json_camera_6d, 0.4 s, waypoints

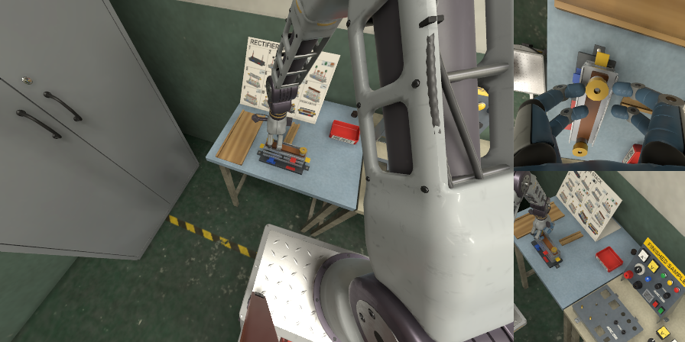R 72 -123 737, 0 48 88, 9 -88 47, 34, tips 18 -25 130, 18 25 130, -18 24 130, -18 -24 131. Camera 1502, 0 -48 -88
{"arm": {"position": [0.072, -0.123, 0.737], "rotation": [-0.996, -0.081, 0.048, 0.094, -0.875, 0.475], "gripper": 0.034, "thumb": [0.018, -0.025, 0.130], "index": [0.018, 0.025, 0.130], "middle": [-0.018, 0.024, 0.130], "ring": [-0.018, -0.024, 0.131]}}

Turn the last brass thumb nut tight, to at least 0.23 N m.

{"arm": {"position": [0.065, -0.135, 0.743], "rotation": [-0.671, 0.651, -0.356, -0.742, -0.590, 0.319], "gripper": 0.034, "thumb": [0.018, -0.026, 0.130], "index": [0.018, 0.025, 0.131], "middle": [-0.018, 0.024, 0.131], "ring": [-0.018, -0.024, 0.131]}}
